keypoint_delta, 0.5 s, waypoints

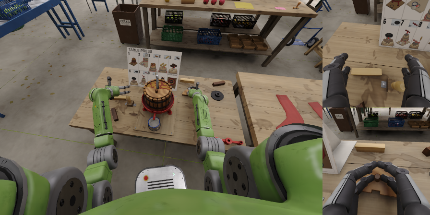R 250 717 627, 4 53 84, 100 0 -5, 0, tips 18 -4 147, 18 8 147, -18 16 146, -18 -12 147. L -307 633 562, 4 65 76, 100 0 -5, 126, tips 18 74 146, 18 -74 146, -18 -73 147, -18 74 147. Base. Camera 766, 0 84 54, 100 0 0

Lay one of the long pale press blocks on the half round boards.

R460420500496500500504500500t500503498i500495498m500495498r500506498 L462546510500500500500500500t500499501i500500500m500500500r500500500 B500500500
